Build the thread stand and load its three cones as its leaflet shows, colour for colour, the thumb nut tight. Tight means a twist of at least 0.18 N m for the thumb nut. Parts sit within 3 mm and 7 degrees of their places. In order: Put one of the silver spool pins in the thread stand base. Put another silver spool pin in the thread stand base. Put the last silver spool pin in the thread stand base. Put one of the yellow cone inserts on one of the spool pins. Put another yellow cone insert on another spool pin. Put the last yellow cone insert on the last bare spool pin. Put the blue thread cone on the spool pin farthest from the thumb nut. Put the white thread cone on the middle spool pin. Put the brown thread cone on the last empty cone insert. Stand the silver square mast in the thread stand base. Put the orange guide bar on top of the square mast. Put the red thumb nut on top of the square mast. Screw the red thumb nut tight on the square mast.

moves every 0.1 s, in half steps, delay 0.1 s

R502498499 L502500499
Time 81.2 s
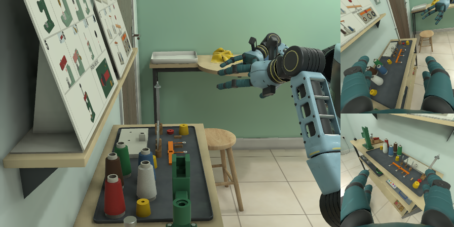C519 R559587631432540438430489570112t519434631i519566631m481566631r481434631e650609635 L546565511456542579589530534112t519566631i519434631m481434631r481566631e586601422

B505499503
B517496510
L497500499 B531493519
B542490526
B545490528
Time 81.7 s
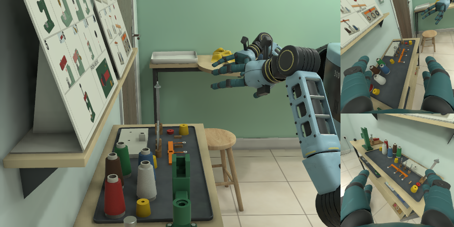C519 R548586630434540436427489567112t519434631i519566631m481566631r481434631e641609637 L539565509453542577588530537112t519566631i519434631m481434631r481566631e583601422

B540491524
B527494517
B512497508
hold
hold
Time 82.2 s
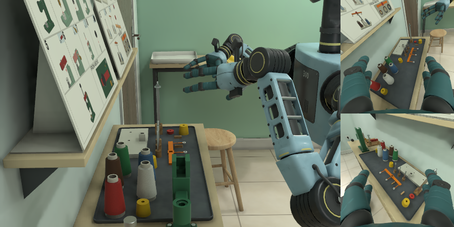C519 R525587628439540432423489563112t519434631i519566631m481566631r481434631e616609641 L524565507448543574586529543112t519566631i519434631m481434631r481566631e574601422

hold
hold
hold
hold
R506498498
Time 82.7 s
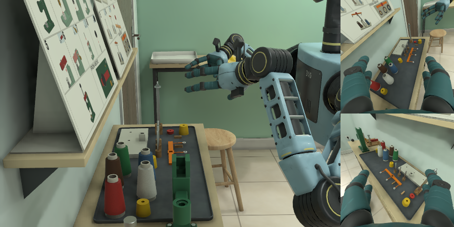C519 R525587628439540432423489563112t519434631i519566631m481566631r481434631e617609641 L525565507448543574586529543112t519566631i519434631m481434631r481566631e574601423

hold
hold
hold
R499500498503498501500
R492502490507494506500
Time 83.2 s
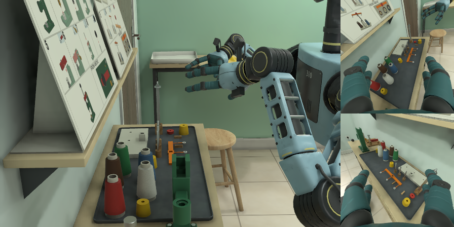C519 R526587628439540432423489563112t519434631i519566631m481566631r481434631e617609641 L525565507448542574585529543112t519566631i519434631m481434631r481566631e574601423

R478508476517486513500e474502505
R459514458532474523500e455504506
R439520439549460535500e433502510
R425524423564446547500e416496514
R418526409579434558500e403488514
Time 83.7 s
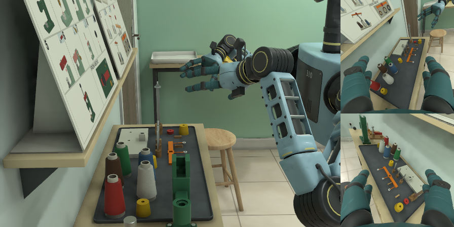C519 R519590622444545431417469547112t519434631i519566631m481566631r481434631e611609642 L525565507448542574585529543112t519566631i519434631m481434631r481566631e574601423

R413528402592424566500e395478515
R413528402605416572500e392466514
R416528411615410575500e395454515
R425528428621406575500e403444514
R431526451624406572500e414436514
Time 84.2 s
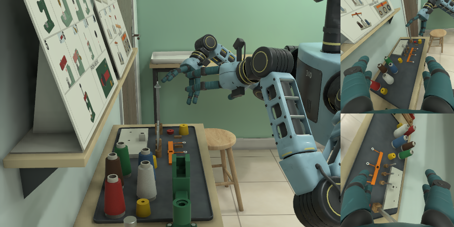C519 R501597603455568442442429460112t519434631i519566631m481566631r481434631e587602645 L525565507448543574585529543112t519566631i519434631m481434631r481566631e574601422

R439524473621408564500e429432515
R447520496616414556500e443432512
R455516512608422544500e458436513
R464510524593434534500e470444511
R472506527577448525500e480454509
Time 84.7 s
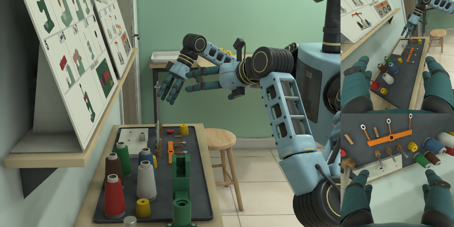C519 R491601601452583472499468405112t519434631i519566631m481566631r481434631e577592647 L525565507448542574585530543112t519566631i519434631m481434631r481566631e574601422

R481502524557464517500e488466507
R489500517536478510500
hold
hold
hold
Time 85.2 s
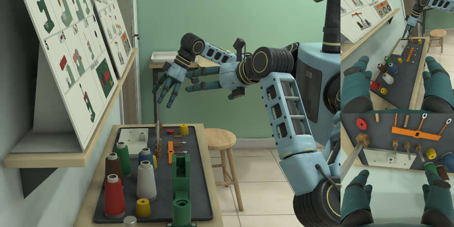C519 R487602605448585488521499402112t519434631i519566631m481566631r481434631e575586649 L525565507448542574585529543112t519566631i519434631m481434631r481566631e574601422

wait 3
R504498499
hold
hold
R504498499
hold
hold
R492532501t500511500i500489500m500490500r500511500
R482566502t500512500i500488500m500488500r500512500
R475590501t500511500i500489500m500489500r500511500
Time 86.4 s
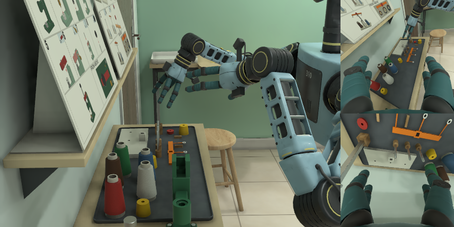C519 R487602605448585489521500402111t519437632i519564631m481564631r481436631e575586649 L525565507448542574585529543112t519566631i519434631m481434631r481566631e574601422

R475592503t500511499i500490499m500490499r500510499
R483566500501500502500t500511500i500489500m500489500r500511500
R492540501t500511500i500489500m500489500r500511500
Rt500512500i500488500m500488500r500512500
Rt500512500i500489500m500489500r500511500
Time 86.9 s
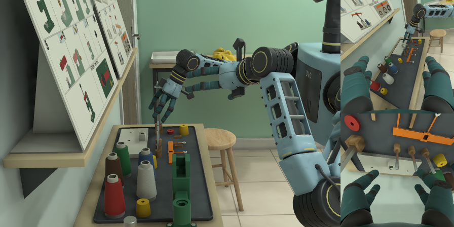C519 R483617605448585489521500402073t519456631i519546631m481546631r481454631e576590648 L525565507448542574585529543112t519566631i519434631m481434631r481566631e574601422

R502500499t500512500i500489500m500489500r500511500
Rt500512500i500488500m500488500r500512500
Rt500512500i500488500m500488500r500512500
Rt500505500i500488500m500488500r500512500
Rt500506500i500494500m500494500r500506500
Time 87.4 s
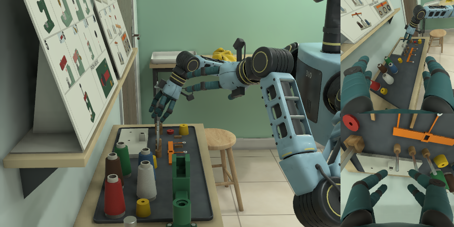C519 R483618605448585489521500402038t519475631i519529632m481529632r481471632e576590648 L525565507448542574585529543112t519566631i519434631m481434631r481566631e574601422

Ri500494500m500494500r500506500
Rt500507498i500491497m500491497r500509497
Rt500501500i500497500m500497500r500503500
Ri500499500m500499500r500501500
hold
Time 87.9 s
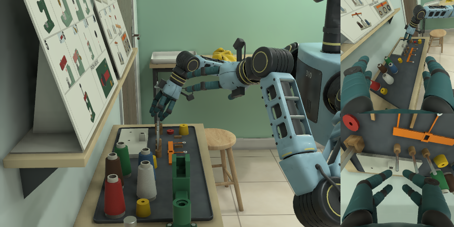C519 R483618605448585489521500402021t519482631i519519631m481519631r481481631e576590648 L525565507448542574585529543112t519566631i519434631m481434631r481566631e574601422

hold
R497514499
R492528496
R490540497
R490542495
R492536496
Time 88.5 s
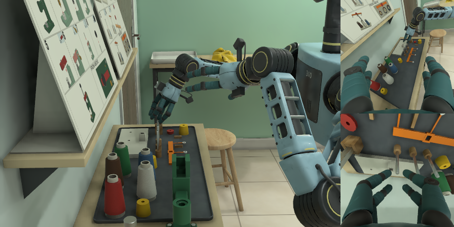C519 R482621605448585489521500402022t519481631i519519631m481519631r481481631e576592647 L525565507448542574585529543112t519566631i519434631m481434631r481566631e574601422

R493528498
R497518499
hold
hold
hold
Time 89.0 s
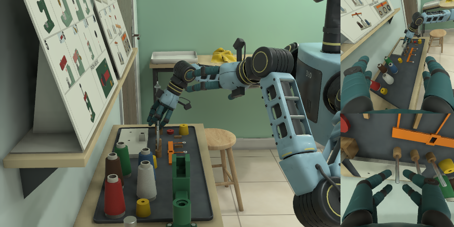C519 R480627605448585489521500402022t519481631i519519631m481519631r481481631e575594646 L525565507448542574585529543112t519566631i519434631m481434631r481566631e574601422

hold
Rt500506500i500495500m500495500r500505500
hold
Rt500506500i500495500m500495500r500505500
Rt500506500i500495500m500495500r500505500
Rt500506500i500495500m500495500r500505500
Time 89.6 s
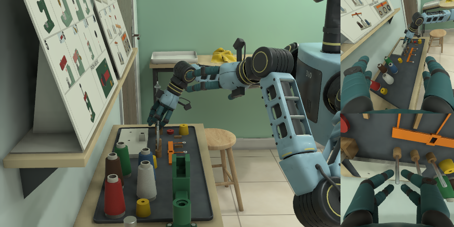C519 R480627605448585489521500402012t519487631i519515631m481515631r481485631e575594646 L525565507448542574585529543112t519566631i519434631m481434631r481566631e574601422

Rt500506500i500495500m500495500r500505500
Rt500501500i500499500m500495500r500505500
Ri500500499m500495500r500505500
Rt500500499i500500499m500495500r500505500
Rt500505498i500495498m500498499r500502499
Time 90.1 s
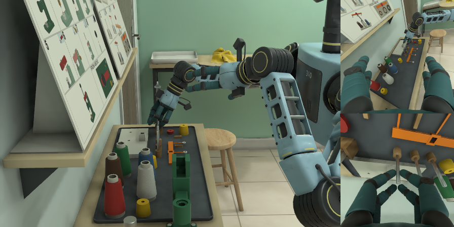C519 R480627605448585489521500402006t519491632i519513632m481508631r481492631e575594646 L525565507448542574585529543112t519566631i519434631m481434631r481566631e574601422

Rt500508497i500489496m500493496r500507496
hold
hold
R502484499i500490497 L513492476
R502470499 L523484451
R502458499 L534478424
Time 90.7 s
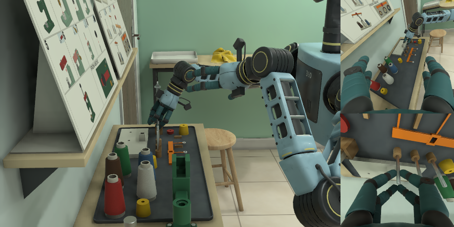C519 R480627605448585489521500402003t519492631i519512631m481506630r481494630e575594646 L525565507448542574586529543112t519566631i519434631m481434631r481566631e574601422

R500452500 L543474408e551514481
R487452516500506500500 L550474397e549520488
R466456536500514500500 L553472393e541522496
R440472558500526500500 L552472392
R424490572498536501500 L551472394
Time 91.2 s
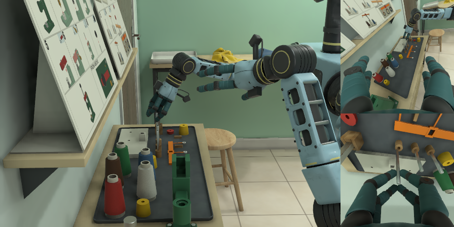C519 R478618607448585490519500402003t519492631i519512632m481506630r481494630e573592645 L533560490448542574585530543112t519566631i519434631m481434631r481566631e583604419

R422502567498544501500 L547474402
R425506557498550501500 L541478415
R423504556501552502500 L531484440
R418504562501550502500
R422510565501542502500
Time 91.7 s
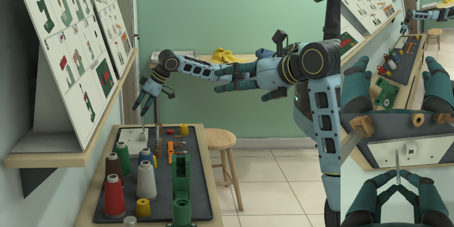C519 R462618620448585505489498401003t519492631i519512632m481506630r481494630e560592636 L541555471448542574585530543112t519566631i519434631m481434631r481566631e587606419

R433518561501534502500
R456516544501522502500
hold
hold
hold
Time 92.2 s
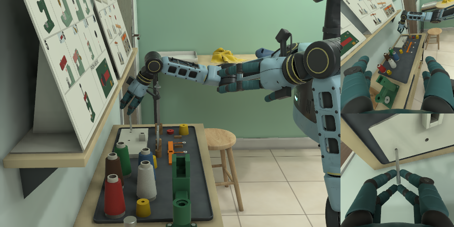C519 R451620629449585513471498404003t519492631i519512632m481506630r481494630e554591631 L541555470448543574585529543112t519566631i519434631m481434631r481566631e587605419

R500500500503502501500
hold
hold
hold
hold
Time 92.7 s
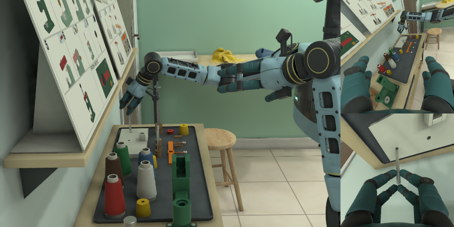C519 R451621630449585515470499405003t519492631i519512632m481506630r481494630e553591630 L542555470448543574585529543112t519566631i519434631m481434631r481566631e587605419

hold
hold
L504498501
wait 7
R503500501496500501500
R505504502t500505498i500489495
R505506502494500502500
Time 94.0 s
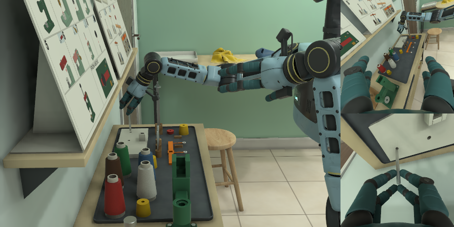C519 R451621630449585515470499405003t519492631i519512632m481506630r481494630e553591630 L542555470448542574585529543112t519566631i519434631m481434631r481566631e587605418

R505508502
R503510501496500501500
R503512501
hold
hold
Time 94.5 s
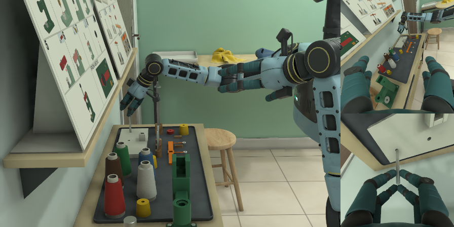C519 R451622630448585513470496405003t519492631i519511631m481506630r481494630e554592631 L542555470448542574585529543112t519566631i519434631m481434631r481566631e587605418

hold
hold
R502508499
R502516499
R502518499
hold
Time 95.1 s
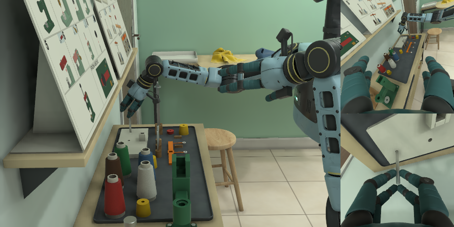C519 R451624630448585512470496405003t519492631i519511631m481506630r481494630e555592631 L542555470448542574585529543112t519566631i519434631m481434631r481566631e587605418

hold
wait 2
Rt500503499i500495498m500497499r500503499
Rt500501500i500500501m500499500r500499500
Rt500498500i500502500m500502500r500498500
Rt500496500i500504500m500504500r500496500
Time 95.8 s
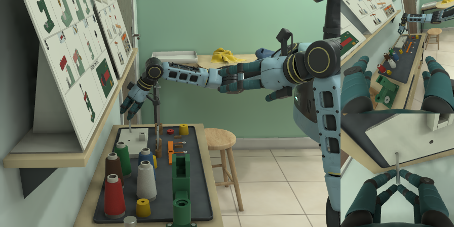C519 R451626630448585512470496405004t519491632i519512632m481507630r481493630e555593631 L542555470448542574585529543112t519566631i519434631m481434631r481566631e587605418

Rt500490499i500508499m500509500r500491500
Rm500509500r500491500
Rt500495500i500503500
Rm500504500
Ri500499500
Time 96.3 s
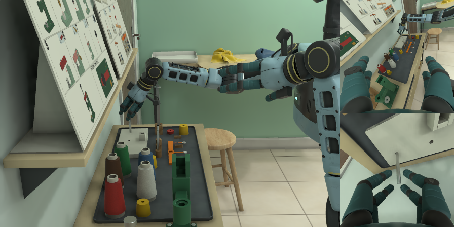C519 R451626630448585512470496405021t519482631i519519631m481516630r481484630e555593631 L542555470448542574585529543112t519566631i519434631m481434631r481566631e587605418

Ri500499500r500499501
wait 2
R508480497t500499500i500501500m500502501r500499500
R513460495
R522440490500496500500
R531434480500490500500r500499500
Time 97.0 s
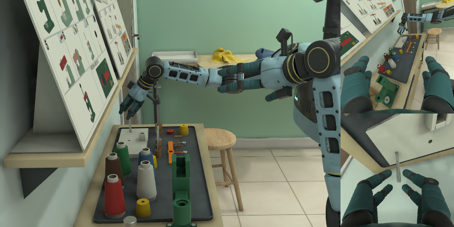C519 R452624630448584512470495405022t519481631i519519631m481519631r481482631e555593631 L542555470448543574585529543112t519566631i519434631m481434631r481566631e587605418

R547452459502480499500
R559478434502472499500
R571500414504466499500
R579510401504462499500
R585508394504458499500
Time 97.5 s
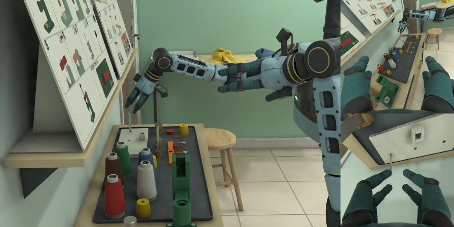C519 R460616621446584507482497402022t519481631i519520631m481519631r481481631e560593636 L542555470448542574586529543112t519566631i519434631m481434631r481566631e587605418

R589502393501458497500
R589496399501460497500
R585496405501462497500
R573502420501464497500
R558510436501468497500
